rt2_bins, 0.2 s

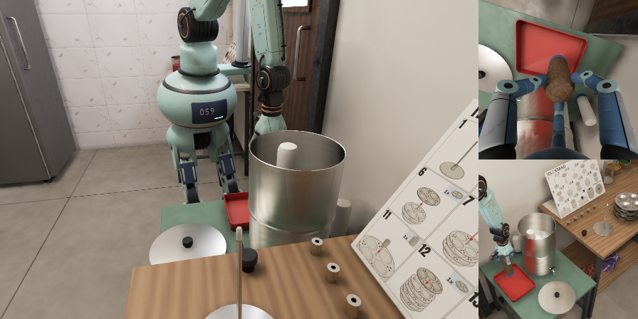R 402 74 766, 0 1 -100, 49 87 1, 44, tips 0 -28 146, 28 14 146, -25 17 146. Base. Camera 1091 -356 1179, -80 38 -46, 43 90 0

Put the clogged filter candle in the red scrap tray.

0 129 129 99 128 126 127 203 128 128 128 128 128 128 128 128 128 128 128 128
